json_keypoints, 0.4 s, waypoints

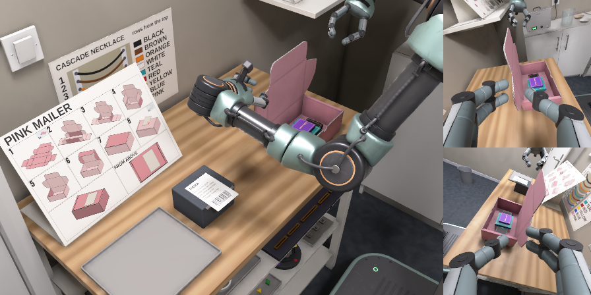R 473 -209 250, 6 84 -54, 93 15 34, 25, tips 0 -22 145, 12 21 146, -12 21 146. L 500 184 252, 6 -89 -45, -97 6 -25, 22, tips 0 19 145, 12 -20 146, -12 -20 146. Base. Camera -62 1018 927, 48 -59 -65, -78 -62 -1
{"right": {"points": [465.1, -309.0, 315.0, 451.6, -212.0, 242.1, 493.6, -205.2, 257.5], "thumb": [0.0, -21.7, 145.5], "index": [11.5, 20.8, 146.2], "middle": [-11.5, 20.5, 146.5]}, "left": {"points": [492.3, 291.3, 305.9, 479.7, 185.7, 246.4, 520.5, 183.2, 257.2], "thumb": [0.0, 19.3, 144.7], "index": [11.5, -20.1, 145.9], "middle": [-11.5, -20.2, 146.0]}, "base": [0.0, 0.0, 0.000]}

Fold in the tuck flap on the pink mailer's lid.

{"right": {"points": [492.3, -259.2, 286.6, 490.5, -142.6, 250.7, 535.0, -149.3, 254.8], "thumb": [0.0, -21.4, 145.5], "middle": [-11.5, 21.1, 146.6]}, "left": {"points": [498.8, 247.6, 285.5, 494.8, 130.5, 251.0, 540.0, 137.0, 254.1], "thumb": [0.0, 21.9, 145.6], "index": [11.5, -21.4, 147.0], "middle": [-11.5, -20.6, 147.0]}, "base": [0.1, 0.4, 0.001]}
